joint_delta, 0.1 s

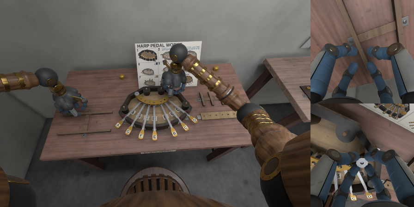R joints 43 47 -77 109 50 -111 164, 622 -147 112, 0 0 -100, -38 -93 0, 24, tips 0 -22 179, 21 -1 179, 0 21 178, -22 0 179. L joints 69 94 -121 114 -100 59 -110, 553 422 78, 0 -1 -100, -91 -41 0, 38, tips 0 29 179, 29 0 179, -1 -29 178, -28 0 179. Torso joints 409. Base. Head -4 58. Camera 106 -3 819, 52 -4 -85, -8 -100 0

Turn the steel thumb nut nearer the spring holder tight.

R500501501501501499500503t500499500i502500500m500502500r499500500 Lt500499500i500499500m501500500r500501499 B500500500
